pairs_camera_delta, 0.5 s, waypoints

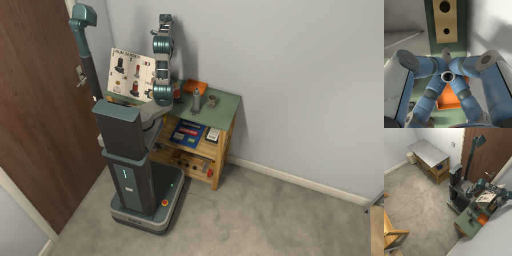R -177 -494 1990, -7 57 82, 93 -25 26, 11, tips 0 -15 156, 15 0 157, 0 15 157, -15 0 156. Base. Camera 1449, 3 -65 -76

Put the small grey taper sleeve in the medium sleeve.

position x=+59 y=+32 z=-74 rotation rx=-1.6 ry=+7.9 rz=+9.6 grip=-11 thumb thumb_x=+0 thumb_y=+20 thumb_z=-12 index index_x=-31 index_y=+0 index_z=-22 middle middle_x=+0 middle_y=-32 middle_z=-23 ring ring_x=+32 ring_y=+0 ring_z=-22 | base forward=+0 left=+0 turn_left=+0.0
